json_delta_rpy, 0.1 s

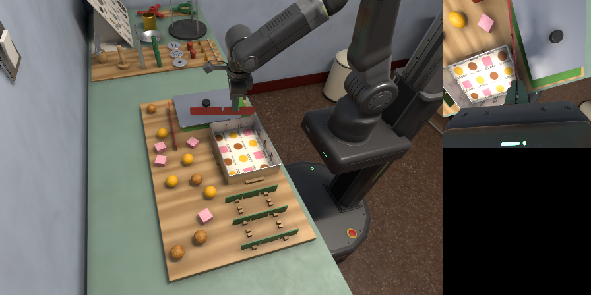R 464 -107 131, 0 0 -100, -23 -97 0, 2. Base. Camera 721 536 749, -21 -61 -77, -96 28 3

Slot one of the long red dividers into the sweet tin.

{"arm": {"position": {"x": 3.0, "y": 15.8, "z": 4.0}, "rotation": {"roll": 0.1, "pitch": -0.1, "yaw": -8.2}, "grip": 0.00}}
